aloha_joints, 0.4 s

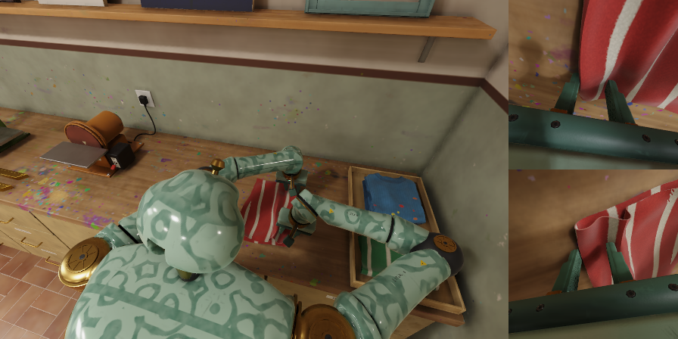R joints 109 49 -96 131 -122 86 -124, 438 -137 31, 17 21 -96, -6 98 20, 36. L joints 109 -20 -107 35 121 -83 -100, 643 -116 29, 28 -7 -96, 0 100 -7, 36. Torso joints 218. Base. Camera -17 -161 738, 70 22 -68, 28 -96 -1
[1.903, -0.345, -1.875, 0.612, 2.117, -1.457, -1.747, 0.33, 1.898, 0.863, -1.683, 2.283, -2.137, 1.500, -2.173, 0.33, 0.218, 0.000, 0.000, 0.000]

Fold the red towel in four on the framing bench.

[1.919, -0.325, -1.856, 0.652, 2.117, -1.449, -1.729, 0.35, 1.959, 0.780, -1.720, 2.265, -2.161, 1.608, -2.167, 0.37, 0.218, 0.000, 0.000, 0.000]
